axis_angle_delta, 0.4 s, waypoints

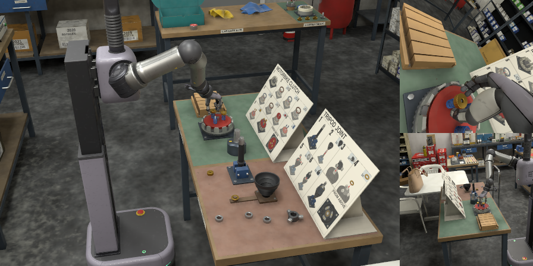R 458 45 95, -1 0 -100, 87 49 -1, 35, tips 12 16 104, 20 63 105, 5 63 105, -8 34 55. Base. Camera 97 -1825 1123, 13 85 -52, 99 -17 -2

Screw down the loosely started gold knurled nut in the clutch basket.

position: 0.0 -0.1 0.1; rotation: 0.00 0.00 1.00 59.2; gripper: 3.5; thumb: 0.0 0.0 0.0; index: 0.0 0.0 0.0; middle: 0.0 0.0 -0.1; ring: 0.0 0.0 0.0
base: 0.0 0.0 0.0
